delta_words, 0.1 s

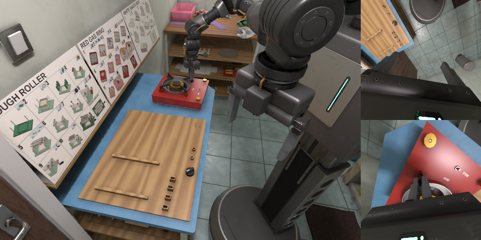R 65 680 1104, 0 100 0, 49 0 -87, 7. L 144 292 273, 0 100 0, 61 0 -79, 110. Base. Camera 779, 0 69 73, 100 0 0

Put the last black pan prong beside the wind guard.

R near 1 open 14 L right 0 B500500500
